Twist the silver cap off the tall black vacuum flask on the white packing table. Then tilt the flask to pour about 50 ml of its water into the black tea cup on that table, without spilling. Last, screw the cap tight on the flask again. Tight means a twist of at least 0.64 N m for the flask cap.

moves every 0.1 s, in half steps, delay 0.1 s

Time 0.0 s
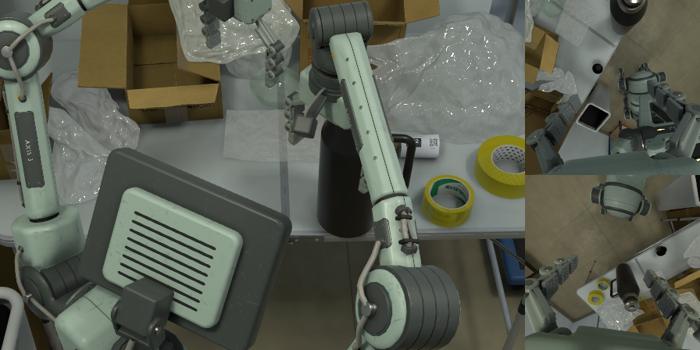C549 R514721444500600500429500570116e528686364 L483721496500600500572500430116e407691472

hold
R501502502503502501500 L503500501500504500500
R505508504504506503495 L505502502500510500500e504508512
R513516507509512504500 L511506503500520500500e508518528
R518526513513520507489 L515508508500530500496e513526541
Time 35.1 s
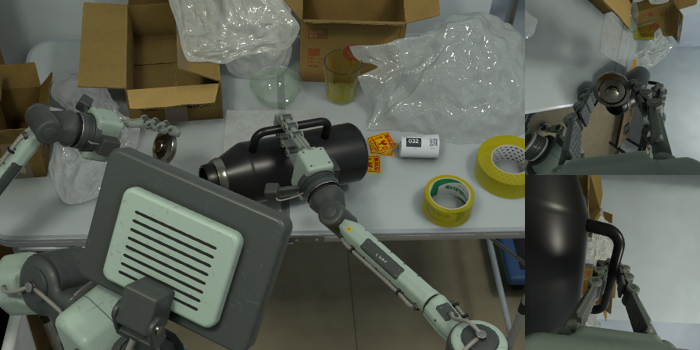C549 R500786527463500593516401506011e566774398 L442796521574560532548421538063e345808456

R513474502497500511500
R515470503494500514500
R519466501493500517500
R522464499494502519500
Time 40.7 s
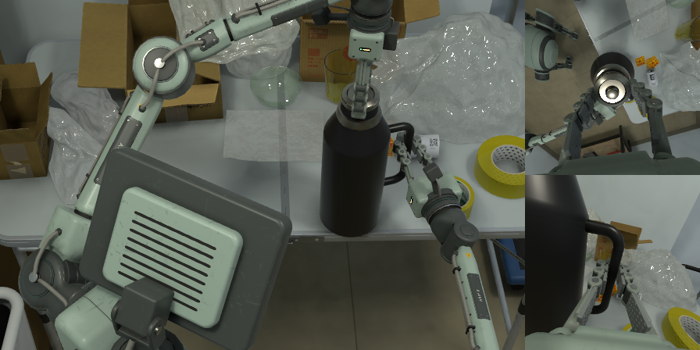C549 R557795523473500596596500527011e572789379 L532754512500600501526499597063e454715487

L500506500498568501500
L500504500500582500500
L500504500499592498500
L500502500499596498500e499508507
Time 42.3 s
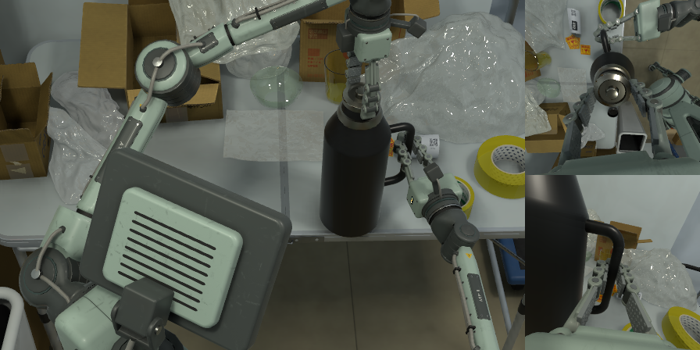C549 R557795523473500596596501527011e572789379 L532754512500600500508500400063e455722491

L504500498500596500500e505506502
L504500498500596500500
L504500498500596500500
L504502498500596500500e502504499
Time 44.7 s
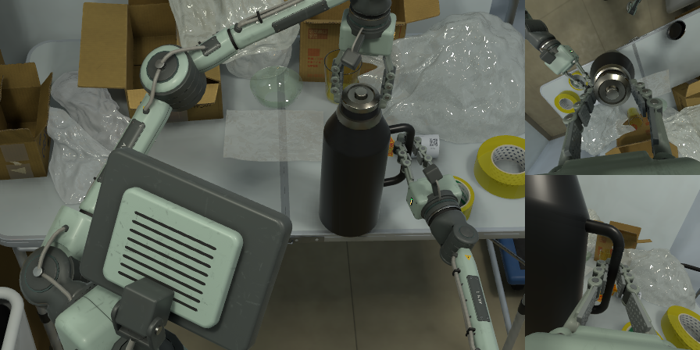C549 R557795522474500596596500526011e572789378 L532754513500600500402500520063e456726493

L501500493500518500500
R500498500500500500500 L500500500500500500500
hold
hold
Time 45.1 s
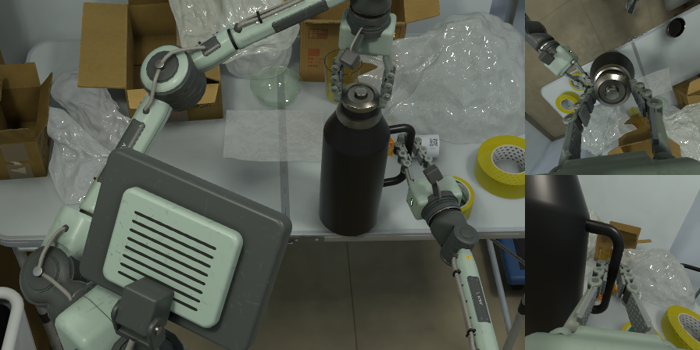C549 R557795522473500596596500527011e572789378 L532754513500600500402500522063e456726493

hold
hold
R500500500500500500526 L499500498500498500529
hold
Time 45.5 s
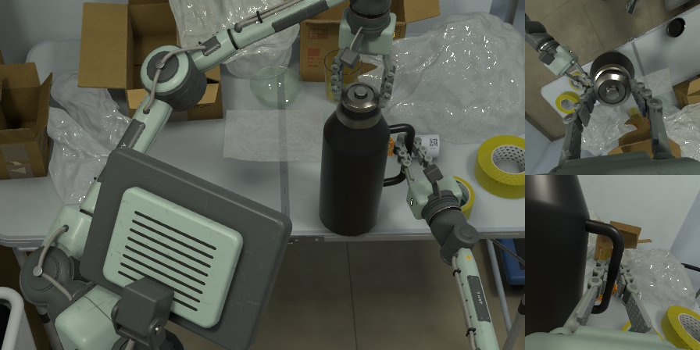C549 R557795522473500596596500527011e572789378 L532754513500600500402500521063e456726493

hold
hold
L500500500
hold
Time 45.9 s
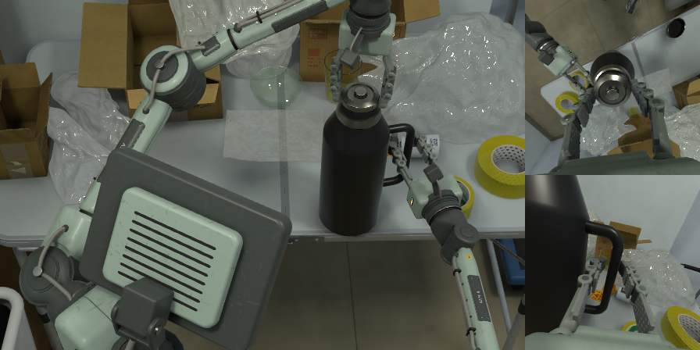C549 R557795522473499596596500527039e572789378 L532754513500600500402500521076e456726493

hold
hold
hold
R502500492 L500494500
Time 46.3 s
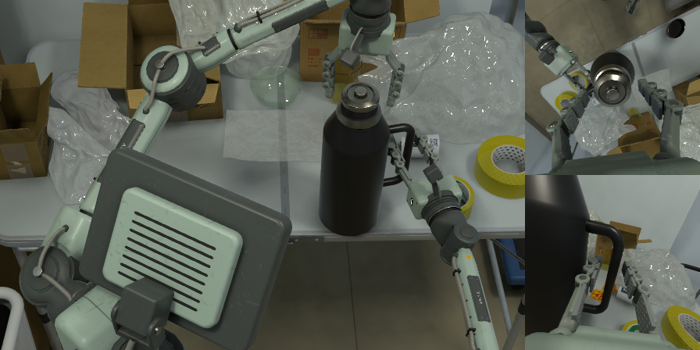C549 R557795522473500596596500527040e572789378 L532754513500600500402500521092e456726493

R506500481 L500486500
R511500465 L495474496
R515500447 L491466491
R521500430 L480462484e481472494
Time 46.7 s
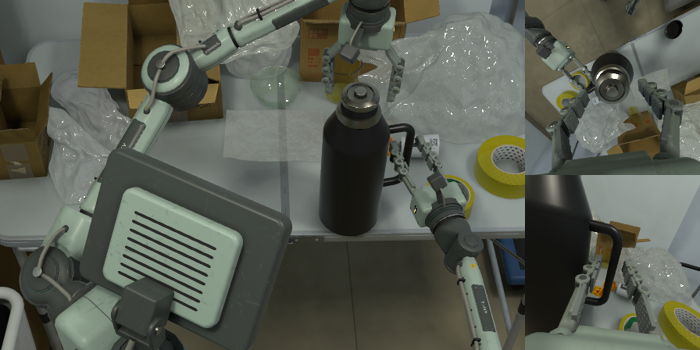C549 R559795514474500596596500526040e574789370 L531749512500600500402500521092e457724491

R524500419 L465462473e456460499
R524500414 L452470467e438458504
R524500414 L450480461e433460502
R524500421 L461488469e447470499
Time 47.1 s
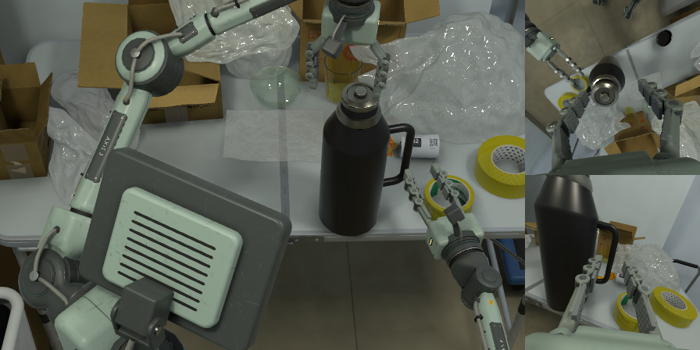C549 R564795495474500597597500526040e576789351 L522743505500600501402500521092e444715492

R519500433 L473492480e467480497
R513502452 L488498491
R508500468 L495500496
R506502486
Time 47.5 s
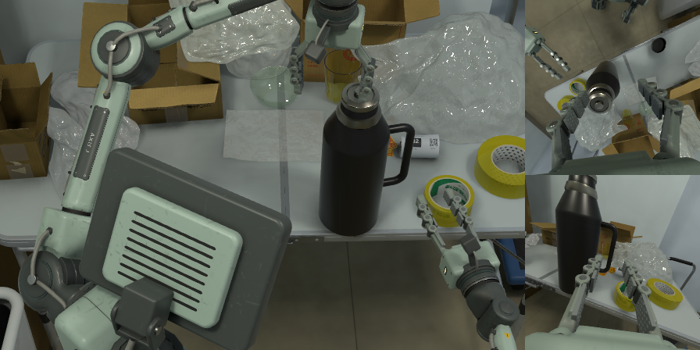C549 R567795484474500596596500526040e576788340 L518742503500600501402500521092e440712492

hold
R498500501
hold
hold
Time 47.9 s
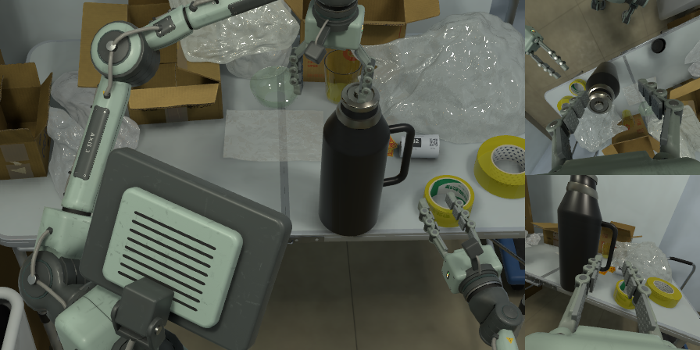C549 R567795483473500596596500527040e576788340 L518742503500600500402500521092e440712492

hold
L503500501
hold
hold
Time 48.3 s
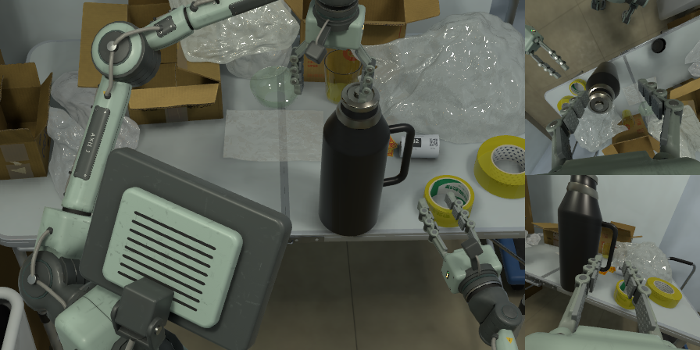C549 R567795483473500596596501527040e576788340 L518742503500600500402500521092e440712492

L500502500
hold
hold
hold
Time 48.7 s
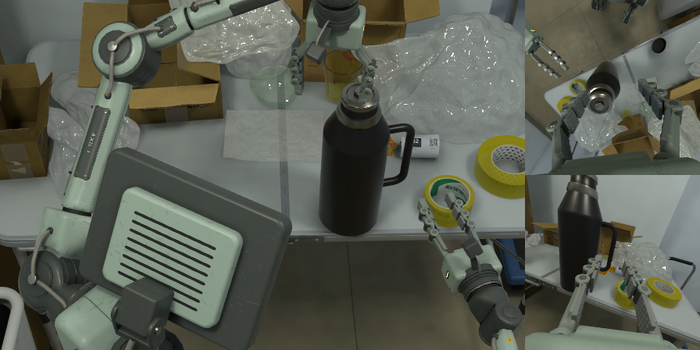C549 R567795483473500596596500527040e576788340 L518742503500600500402500521092e440712492

hold
hold
hold
hold
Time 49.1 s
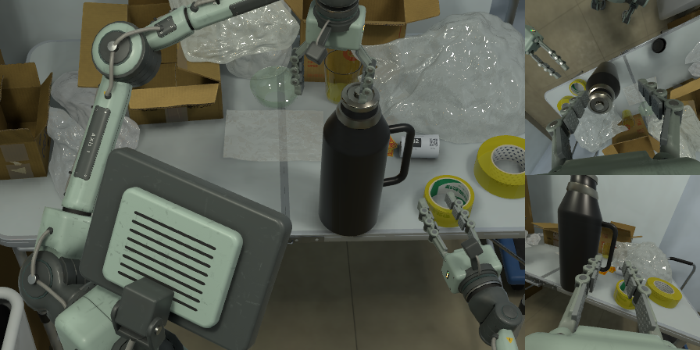C549 R567795483473500596596500527040e576788340 L518742503500600500402500521092e440712492

hold
hold
hold
hold
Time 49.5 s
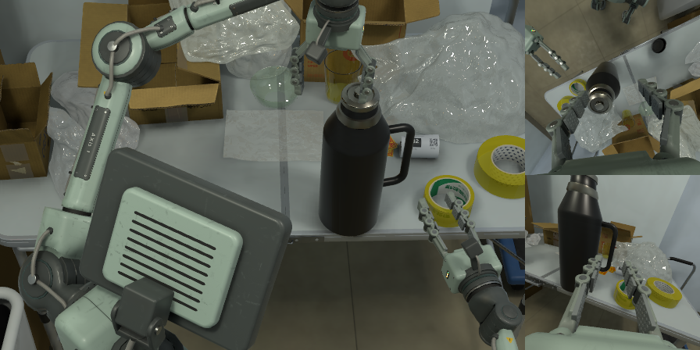C549 R567795483473500596596500527040e576788340 L518742503500600500402500521092e440712492

hold
hold
hold
hold
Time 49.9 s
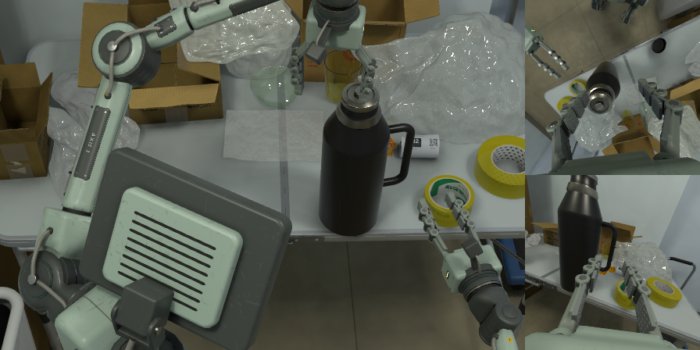C549 R567795483473500596596500527040e576788340 L518742503500600500402500521092e440712492

done
